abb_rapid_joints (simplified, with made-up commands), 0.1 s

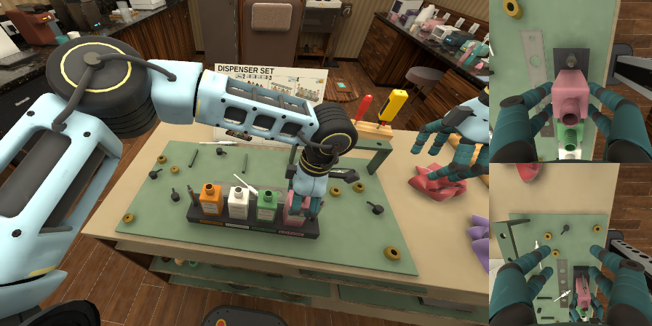R joints 142 65 -128 101 -69 97 30, 442 -348 257, 0 0 -100, -100 -1 0, 55, tips 19 -36 131, 19 35 131, -19 35 131, -19 -35 131. L joints 112 -2 -107 88 -67 74 -96, 388 -93 137, 1 0 -100, -100 1 -1, 44, tips 19 30 130, 19 -30 131, -19 -30 131, -19 30 131. Torso joints 698. Base. Camera 132 8 546, 66 9 -74, 13 -99 0
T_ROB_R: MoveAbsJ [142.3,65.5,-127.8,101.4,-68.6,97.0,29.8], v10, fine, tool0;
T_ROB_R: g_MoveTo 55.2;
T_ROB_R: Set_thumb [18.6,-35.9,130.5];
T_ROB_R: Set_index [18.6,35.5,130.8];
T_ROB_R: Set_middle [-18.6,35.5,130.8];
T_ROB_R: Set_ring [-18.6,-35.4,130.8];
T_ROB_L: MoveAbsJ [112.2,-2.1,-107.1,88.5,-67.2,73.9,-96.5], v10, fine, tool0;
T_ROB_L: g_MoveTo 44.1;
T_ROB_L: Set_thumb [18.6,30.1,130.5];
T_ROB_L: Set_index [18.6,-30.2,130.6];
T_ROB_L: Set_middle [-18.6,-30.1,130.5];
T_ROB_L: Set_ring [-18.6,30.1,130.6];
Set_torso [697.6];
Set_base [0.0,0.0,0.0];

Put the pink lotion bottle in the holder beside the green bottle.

T_ROB_R: g_MoveTo 55.6;
T_ROB_R: Set_thumb [18.6,-36.1,130.5];
T_ROB_R: Set_index [18.6,35.1,130.9];
T_ROB_R: Set_middle [-18.6,35.3,130.9];
T_ROB_R: Set_ring [-18.6,-35.7,130.8];
T_ROB_L: MoveAbsJ [111.6,-2.3,-107.6,88.6,-67.8,73.2,-96.3], v30, fine, tool0;
T_ROB_L: g_MoveTo 29.6;
T_ROB_L: Set_thumb [18.6,14.9,126.9];
T_ROB_L: Set_index [18.6,-5.8,123.8];
T_ROB_L: Set_middle [-18.6,-5.8,123.8];
T_ROB_L: Set_ring [-18.6,5.9,123.8];
